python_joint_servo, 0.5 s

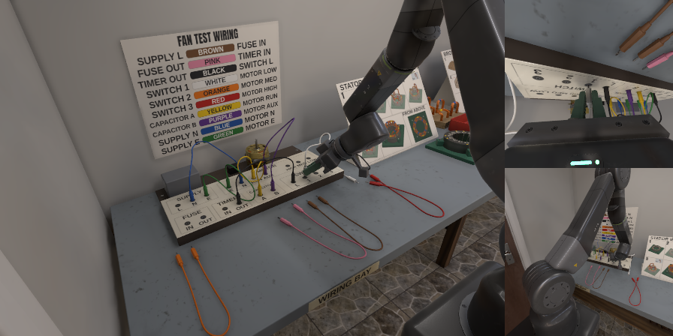R joints 16 50 89 83 32 -117, 632 -52 881, 64 36 -68, -50 86 -1, 11. Torso joints 481. Base. Camera 30 431 1335, 78 -38 -49, -48 -88 -9
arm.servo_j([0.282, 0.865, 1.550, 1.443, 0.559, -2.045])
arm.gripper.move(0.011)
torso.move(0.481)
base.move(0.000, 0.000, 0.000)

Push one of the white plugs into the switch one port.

arm.servo_j([0.276, 0.896, 1.536, 1.439, 0.549, -2.041])
arm.gripper.move(0.000)
